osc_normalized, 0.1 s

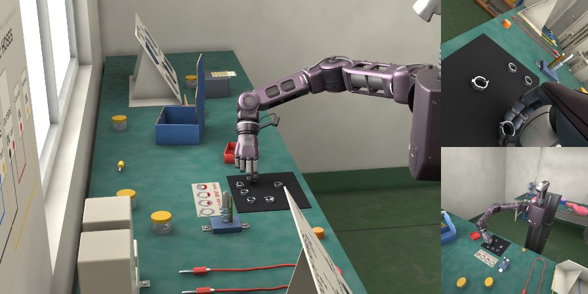R 514 -209 18, 0 0 -100, -8 100 0, 15, tips 12 24 104, 20 52 105, 5 51 105, -8 34 53, -18 33 48. Base. Camera 332 1583 819, 14 -92 -37, -99 -14 -2

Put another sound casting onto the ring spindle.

[0.009, 0.033, 0.089, 0.000, 0.002, -0.167, 0.99, 0.000, 0.000, 0.000, 0.000, 0.000, 0.000, 0.000, 0.000, 0.000, 0.000, 0.000, 0.000, 0.000, 0.000, 0.000, 0.000, 0.000, 0.000]
